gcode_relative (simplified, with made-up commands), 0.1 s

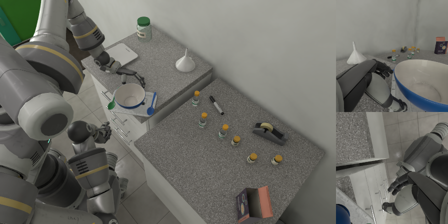R 244 202 56, 11 90 -42, 3 -43 -90, 26, tips 13 20 105, 18 59 106, 4 59 105, -11 59 102, -23 60 92. L 322 416 68, 37 -60 -71, -92 -30 -24, 70, tips 12 2 104, 18 -81 105, 3 -80 105, -11 -81 103, -23 -81 89. Camera 514 -261 862, -3 57 -82, 100 8 2

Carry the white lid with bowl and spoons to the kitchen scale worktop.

T1 G91 G1 X0.0 Y0.0 Z0.0 A0.0 B0.0 C0.0 S26.4
T2 G91 G1 X0.3 Y0.5 Z-1.4 A0.0 B0.0 C-0.2 S70.1
